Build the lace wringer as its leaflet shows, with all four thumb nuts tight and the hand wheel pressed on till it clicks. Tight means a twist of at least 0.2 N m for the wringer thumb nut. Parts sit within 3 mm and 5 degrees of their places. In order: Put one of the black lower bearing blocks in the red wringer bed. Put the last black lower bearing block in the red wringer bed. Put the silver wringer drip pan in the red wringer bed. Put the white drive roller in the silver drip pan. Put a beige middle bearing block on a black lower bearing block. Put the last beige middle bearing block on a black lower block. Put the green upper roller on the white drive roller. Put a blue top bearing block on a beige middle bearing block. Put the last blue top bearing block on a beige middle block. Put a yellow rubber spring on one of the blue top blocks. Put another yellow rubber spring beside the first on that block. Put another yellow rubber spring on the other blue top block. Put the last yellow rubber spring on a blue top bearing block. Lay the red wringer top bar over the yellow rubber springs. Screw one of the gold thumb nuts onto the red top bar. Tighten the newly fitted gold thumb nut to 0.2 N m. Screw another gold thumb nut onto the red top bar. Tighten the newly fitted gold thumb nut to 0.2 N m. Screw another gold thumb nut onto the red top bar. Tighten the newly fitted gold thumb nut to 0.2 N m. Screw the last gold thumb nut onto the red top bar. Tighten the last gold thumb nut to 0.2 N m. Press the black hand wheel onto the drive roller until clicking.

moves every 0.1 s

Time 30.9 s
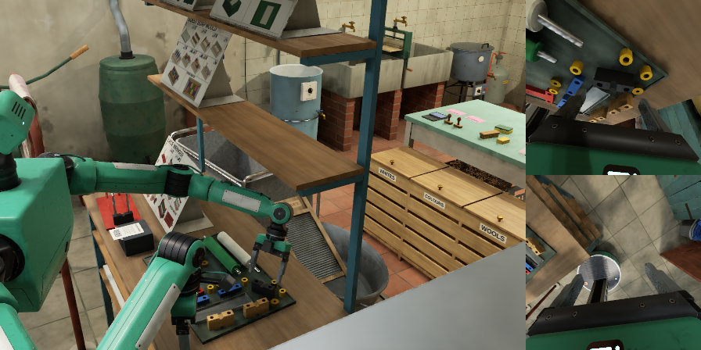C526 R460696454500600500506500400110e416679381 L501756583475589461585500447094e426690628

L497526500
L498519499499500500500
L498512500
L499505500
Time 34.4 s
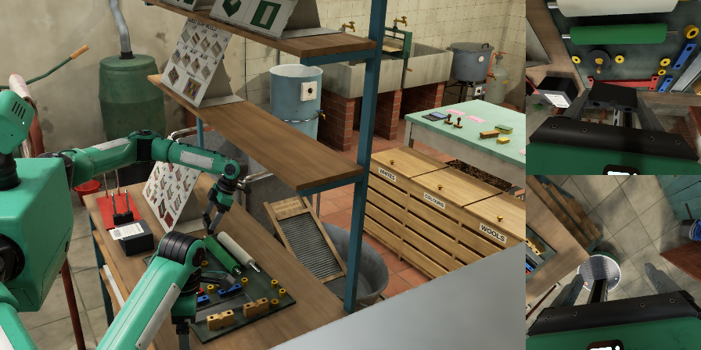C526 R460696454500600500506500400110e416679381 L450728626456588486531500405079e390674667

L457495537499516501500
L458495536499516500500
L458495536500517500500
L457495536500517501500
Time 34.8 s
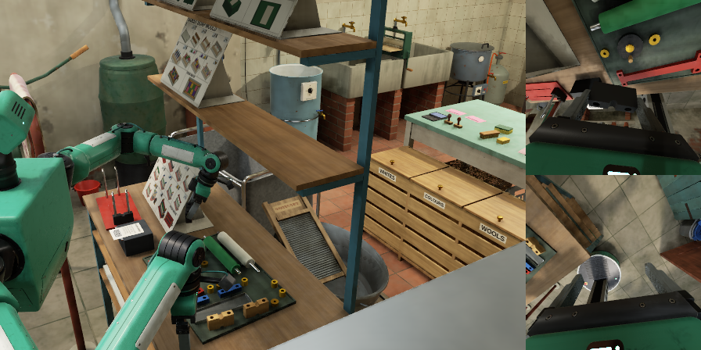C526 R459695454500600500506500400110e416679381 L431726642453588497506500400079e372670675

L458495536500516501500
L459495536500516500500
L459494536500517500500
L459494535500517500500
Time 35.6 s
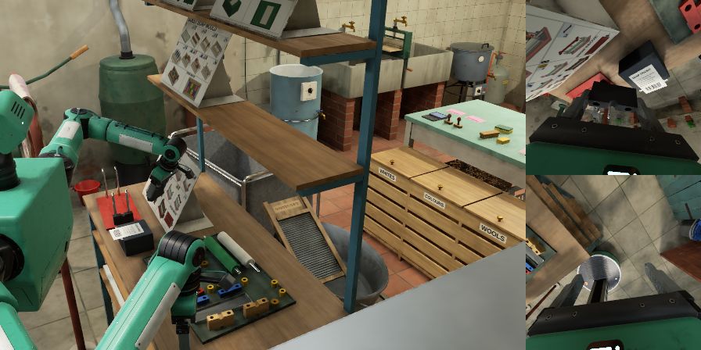C526 R459695454500600500506500400110e416679381 L394722675458588520457500410079e330657678

L461495536500515500500
L462496536500514500500
L462497536500514500500
L463497537500513500500
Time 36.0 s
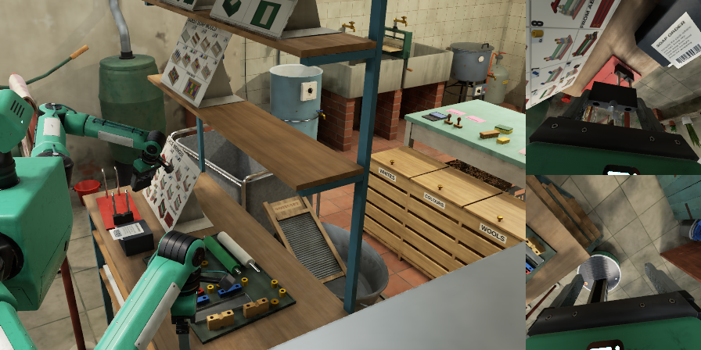C526 R459696454500600500506500400110e416679381 L378721691463588529438499422079e310651673

L463498538500512500500
L464498538500512500500
L464499539501511500500e472492484
L464500540501510499500
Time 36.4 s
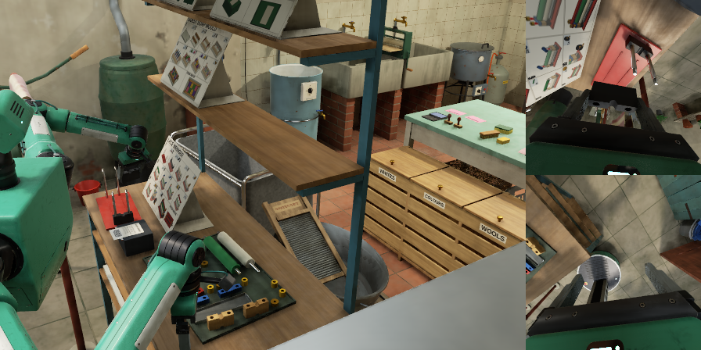C526 R459696454500600500506500400110e416679381 L361722709468588535425499433079e296645666

L465500539500510499500
L465499539500510500500
L465500539501510500500e485497489
L465500539501510500500e484501489
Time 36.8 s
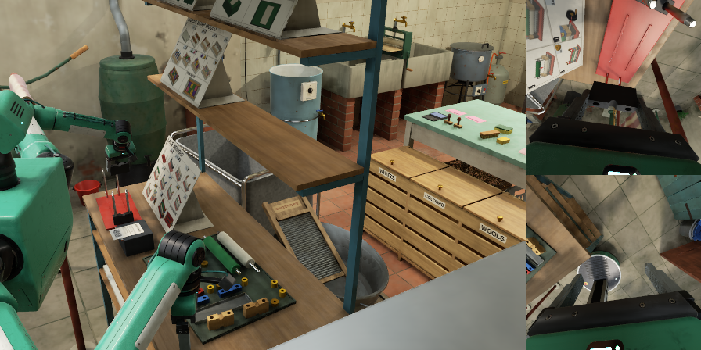C526 R460696454500600500506500400110e416679381 L346722727474588539416499446079e287642660

L467500538500509500500e488503492
L469499535500508499500
L476499526501507499500
L484499517501505500500
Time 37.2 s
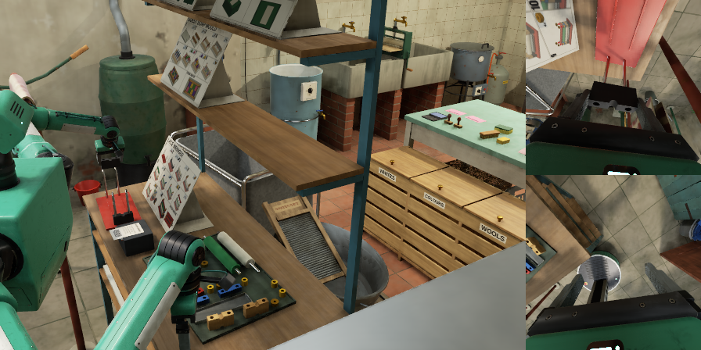C526 R459695454500600500506500400110e416679381 L333723741479588542410500456079e283643657

L493499508
hold
hold
L499498498
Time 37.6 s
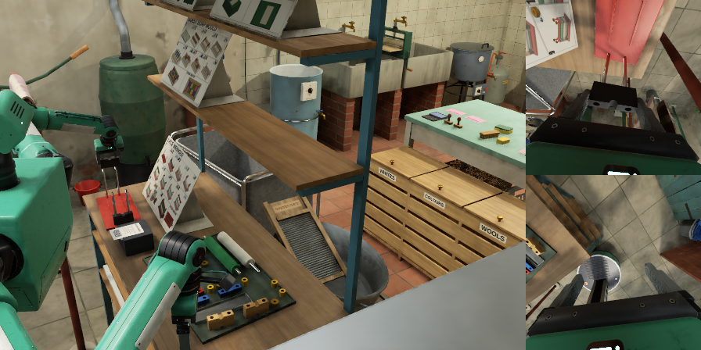C526 R460696454500600500506500400110e416679381 L333723742479588542410499457079e283643657

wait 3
L499498498
hold
L499498498
hold
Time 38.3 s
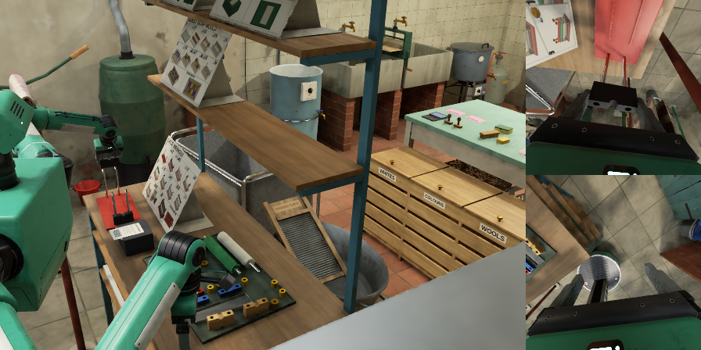C526 R459695454500600500506500400110e416679381 L332722742479588542410499457079e282643656

hold
L496502506
L492505513
L491505515
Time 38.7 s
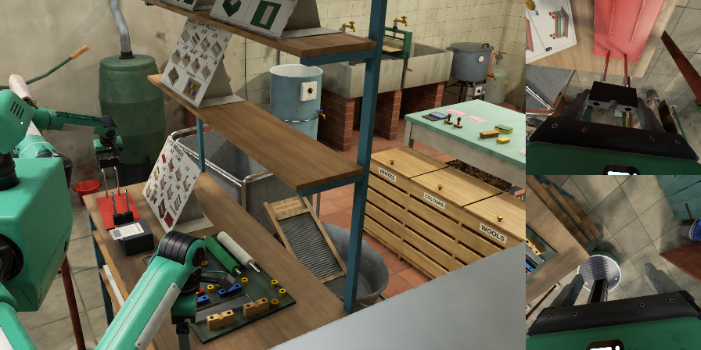C526 R460696454500600500506500400110e416679381 L331724746479588542410499457079e284644657

L492504513
L495501507
hold
hold
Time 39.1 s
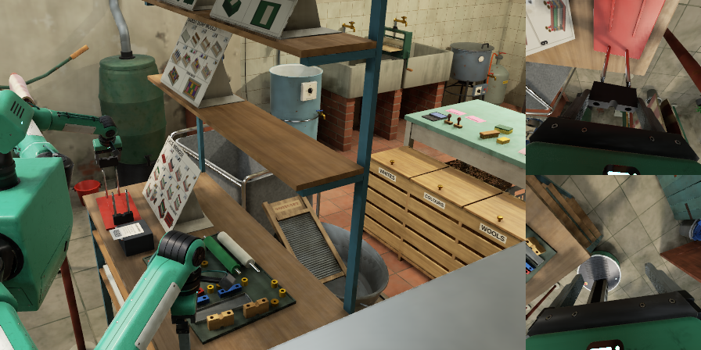C526 R459695454500600500506500400110e416679381 L329725749479588542410499457079e285645659

hold
L499499499
L499502499
L499504499
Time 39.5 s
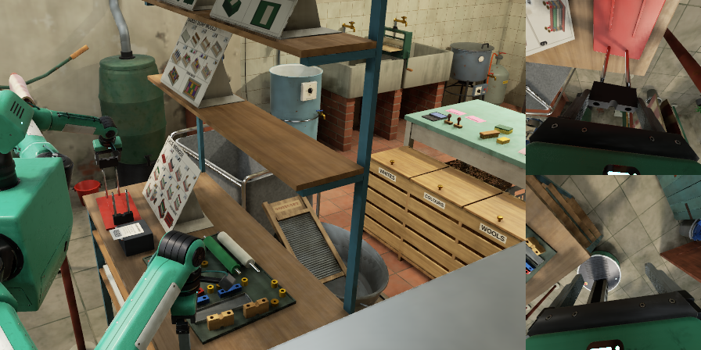C526 R459695454500600500506500400110e416679381 L329726749479588542410499457079e285645659

L499504499e499505500
L499504498
L499504498
L499503499
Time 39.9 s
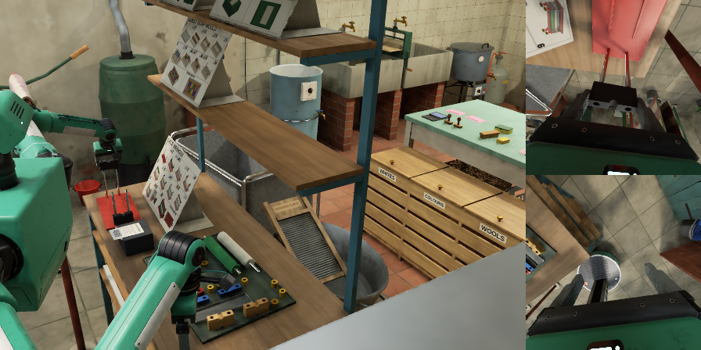C526 R459695454500600500506500400110e416679381 L329729749479588542410499457079e285646659

L499503499
L499502499
hold
hold
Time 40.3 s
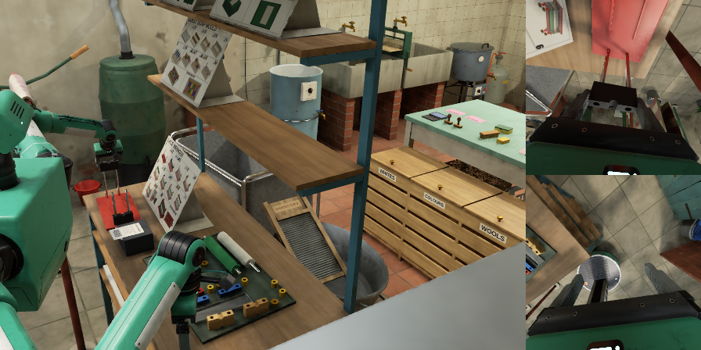C526 R460695454500600500506500400110e416679381 L329730749479588542410499457079e285647659

L499509499
L499520499
L500528499
L499533498e508512507
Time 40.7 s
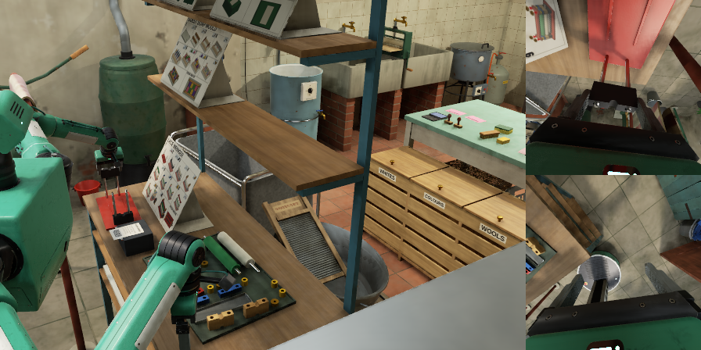C526 R459695454500600500506500400110e416679381 L329740749479588542410499457079e288649661

L499536498e508515507
L499535498e510514508
L499533498e511513508
L500531498
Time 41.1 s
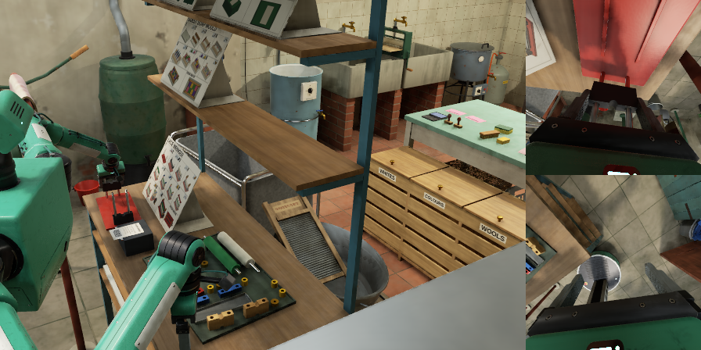C526 R459696454500600500506500400110e416679381 L329757749479588542410499457079e292655665

L500524498500501499500
L499516498
L499510498
L500506498
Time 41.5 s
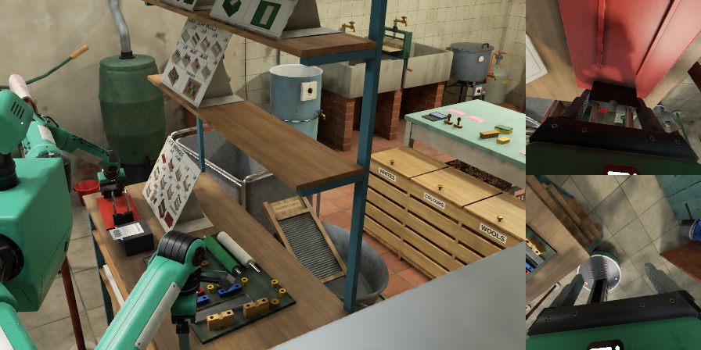C526 R459695454500600500506500400110e416679381 L329764749480588543409500458079e295658667

L500502498
hold
hold
L499499500500500500500
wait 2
L499499499
hold
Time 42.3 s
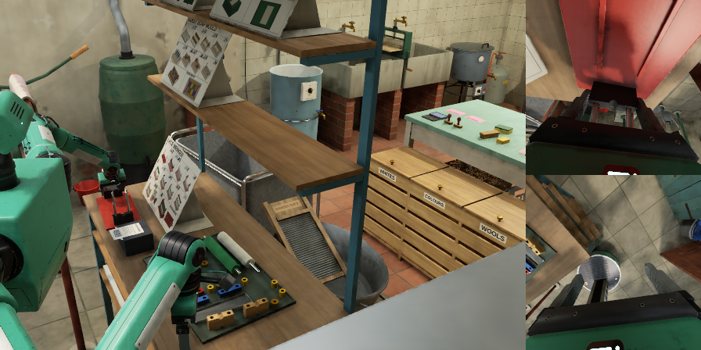C526 R459695454500600500506500400110e416680381 L329764749480588544409501458079e296658667

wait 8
L499499499500500500514
L499499499500500500512
hold
hold
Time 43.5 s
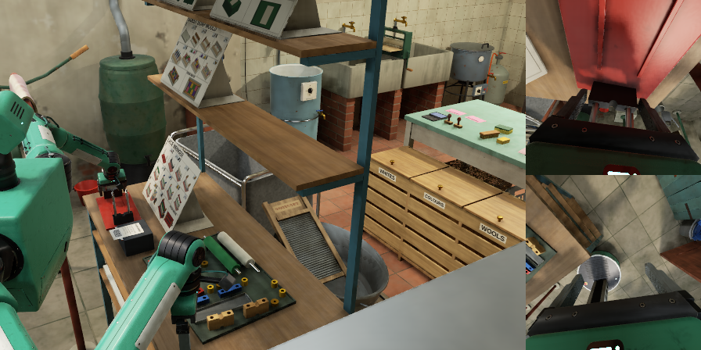C526 R459695454500600500506500400110e416680381 L329764749480588544409501458091e296658667

L499493499499500500500
L500482498
L499470498499500501500
L499457498e486487491
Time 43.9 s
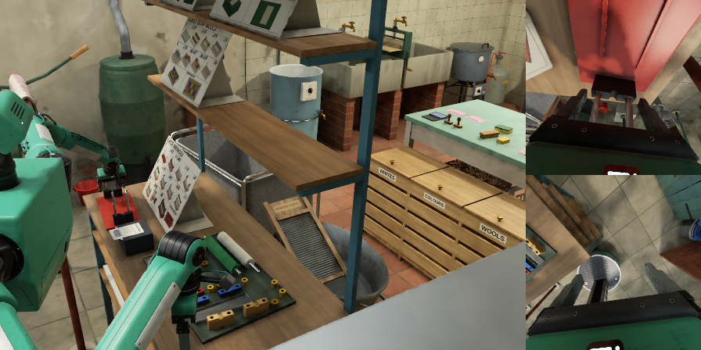C526 R460695454500600500506500400110e416679381 L329757749480588542409500457091e293655666

L499449499500500500500e484485489
L500447500e485483488
L503449496500501500500e487485489
L508453489499503500500
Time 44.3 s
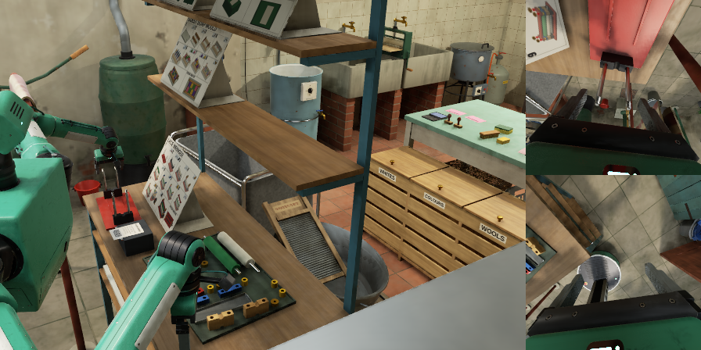C526 R459695454500600500506500400110e416679381 L330734748480588543409499458091e286648660

L515465479498505499500
L524483467498507499500
L531496459497509499471
L532501457497510499500e497498497
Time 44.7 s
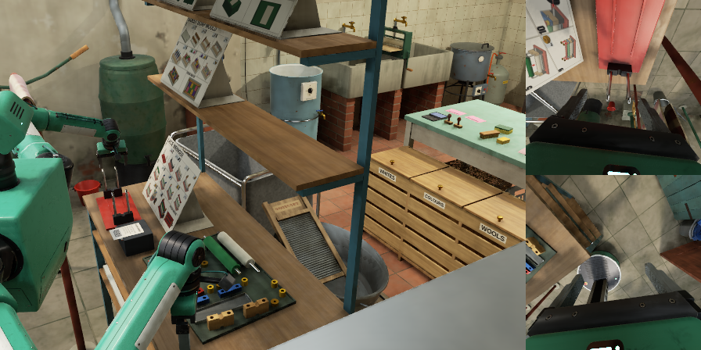C526 R459695454500600500506500400110e416680381 L340725735485590541405499468083e283642656

L533502457497510498500e497502498
L533502456496510498500
L531501456496510499500
L532501456496510499500e505501504
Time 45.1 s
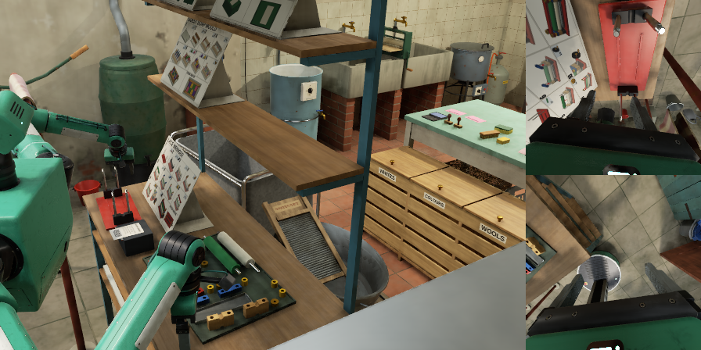C526 R459695454500600500506500400110e416679381 L355726716493592539401500483062e282641656

L532502457496510499500e507504506
L532502457496510500500e511504509
L532502457496509500500e513504511
L532502457496509499500e516505512
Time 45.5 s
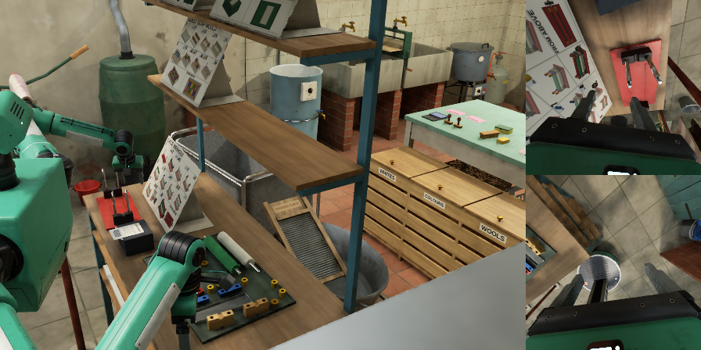C526 R460695454500600500506500400110e416679381 L370727698499594534400499498062e286643659

L532503456496510500500e518506514
L531503456497510500500e521507515
L531504457497510500500e524508516
L531505457496510500500e529509517
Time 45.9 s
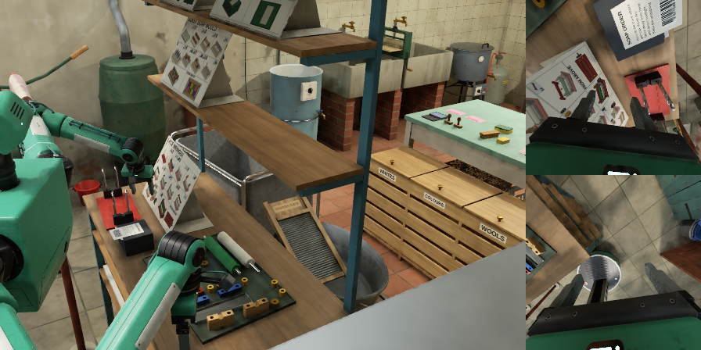C526 R459696454500600500506500400110e416680381 L385729679504595530401500513062e295646665

L531506457496510500500e534512518
L531507457497510500500e537513519
L530508457497510501500e542514518
L530509457496510501500e546517516
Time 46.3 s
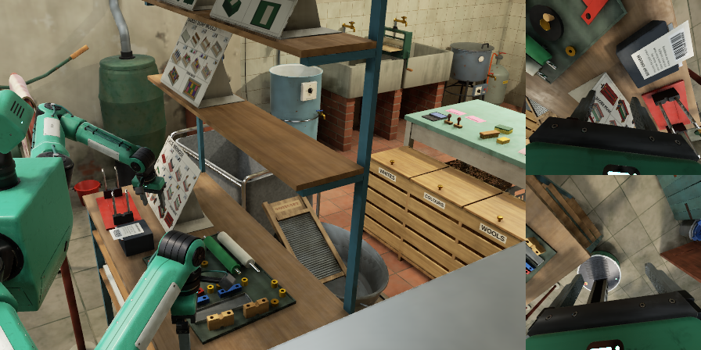C526 R459695454500600500506500400110e416679381 L399732660507597524404500528062e311651674

L530509458496509501500
L531508458497509501500
L530509458497510501500
L530508457497510501500
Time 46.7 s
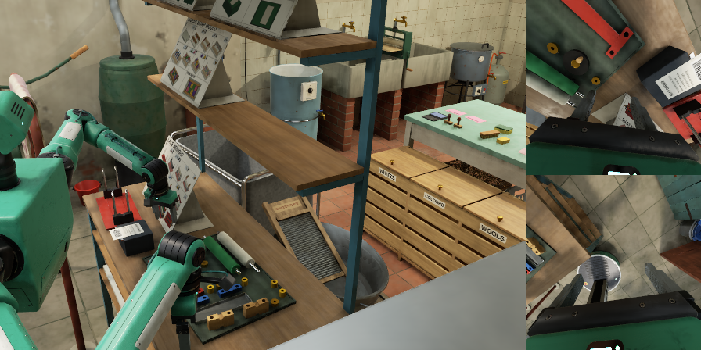C526 R460696454500600500506500400110e416679381 L412736644508598519408499540062e333659679

L529508457497510501500
L530509457497510501500
L530509458497510501500
L530508457497510501500
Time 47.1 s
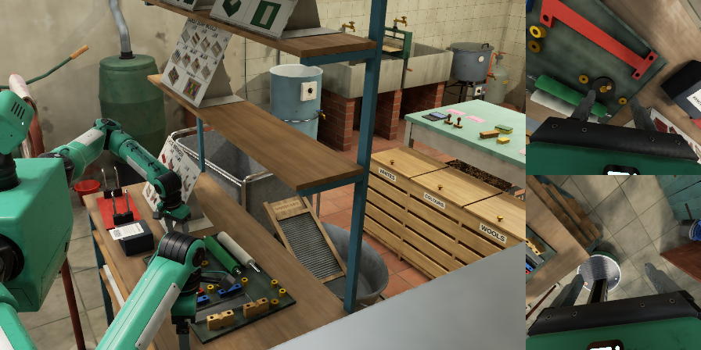C526 R460696454500600500506500400110e416679381 L428741622508599513417500556062e358668678

L530508458497509501500e555517486
L530508458497509502500e555513483
L530508458497510502500e552514480
L529508458498510501500
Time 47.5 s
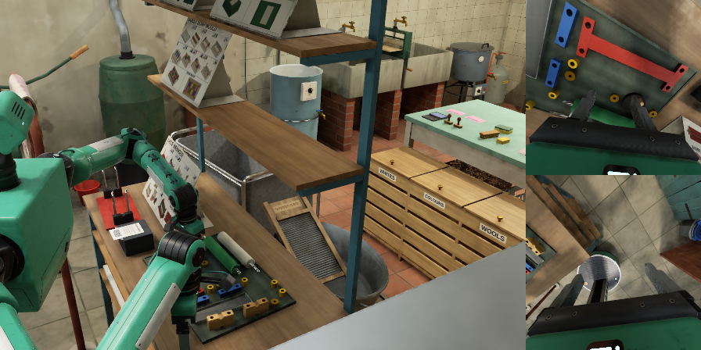C526 R460696454500600500506500400110e416679381 L442745604506600507426500567062e381675671

L529509457498510501500
L530508458497510502500
L530508458497509502500
L530508458498510502500
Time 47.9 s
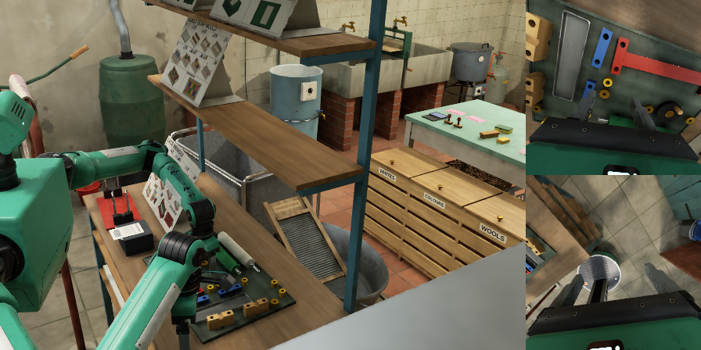C526 R460696454500600500506500400110e416679381 L456749585504600503437500577062e401682659

L529508459498510502500
L527508461498509502500e535507465
L523507467498508501500
L517504476499505500500
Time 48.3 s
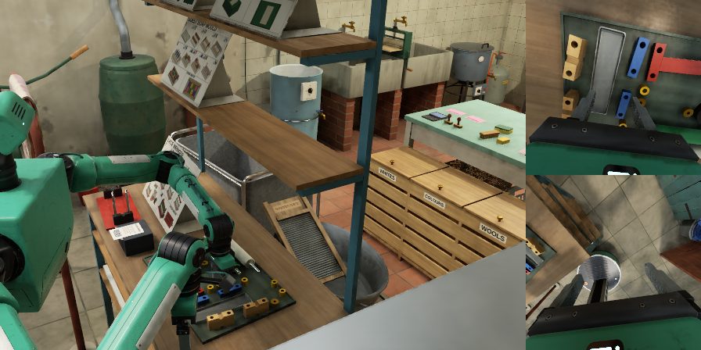C526 R460696454500600500506500400110e416679381 L468753568500600500449500586062e416685644

L510502485499503500500
hold
hold
hold
